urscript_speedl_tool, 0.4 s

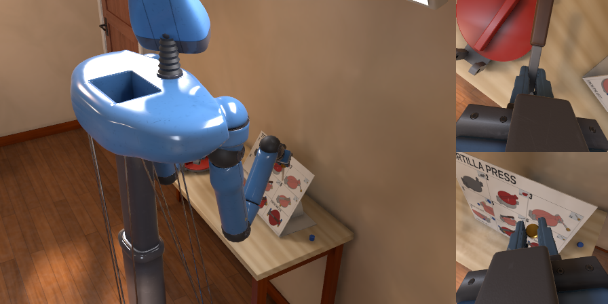R 230 1064 1708, 32 70 63, 89 0 -45, 21. L -117 1252 2064, 21 93 29, 91 -7 -41, 13. Base. Camera 1375, 0 51 86, 100 -1 0

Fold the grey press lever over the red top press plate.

speedl(in_tool([0.000, 0.000, 0.000, 0.00, 0.00, 0.00]), a=5) # right
rq_move(255) # right
speedl(in_tool([0.103, -0.180, 0.034, -0.47, 0.07, 0.90]), a=5) # left
rq_move(255) # left
set_base([0.000, 0.000, 0.000])
